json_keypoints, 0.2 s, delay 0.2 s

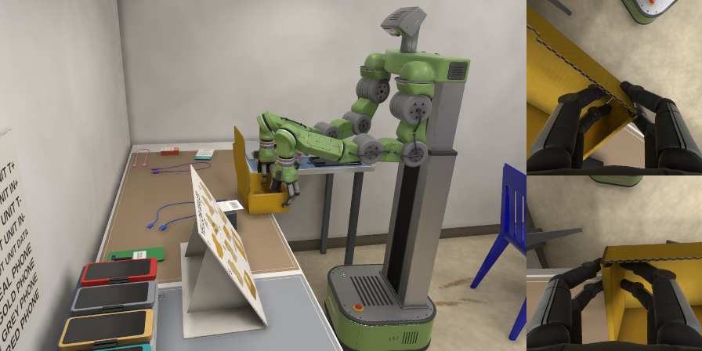R 579 27 841, 0 2 -100, -14 99 3, 18, tips 18 -19 145, 18 15 144, -18 16 144, -18 -18 145. L 532 232 839, 0 -1 -100, -74 68 -1, 3, tips 20 15 145, 18 -5 139, -18 -11 144, -18 13 144. Base. Camera 745 1593 1464, -9 -93 -35, -100 9 3
{"right": {"points": [579.9, 24.1, 960.9, 582.1, 8.3, 840.5, 576.8, 46.0, 841.5], "thumb": [18.4, -18.8, 144.9], "index": [18.4, 15.4, 144.4], "middle": [-18.4, 15.8, 144.3], "ring": [-18.4, -18.0, 144.5]}, "left": {"points": [531.6, 232.9, 959.2, 523.5, 240.0, 839.1, 540.8, 224.2, 839.3], "thumb": [19.7, 14.9, 144.8], "index": [18.4, -4.6, 139.4], "middle": [-18.4, -10.9, 144.0], "ring": [-18.4, 13.2, 144.4]}, "base": [0.0, 0.0, 0.000]}

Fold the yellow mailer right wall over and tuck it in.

{"right": {"points": [579.4, 26.3, 956.9, 581.1, 12.8, 837.2, 578.0, 34.3, 836.7], "thumb": [18.4, -9.0, 141.4], "index": [18.4, -0.4, 137.8], "middle": [-18.4, -0.5, 137.7], "ring": [-18.4, -0.6, 138.0]}, "left": {"points": [532.1, 232.5, 959.0, 524.9, 238.6, 839.0, 539.5, 225.0, 839.1], "thumb": [16.4, -4.5, 134.1], "index": [26.4, 14.5, 128.4], "middle": [-9.4, 11.2, 132.0], "ring": [-9.4, -13.7, 128.4]}, "base": [0.1, 0.1, 0.000]}
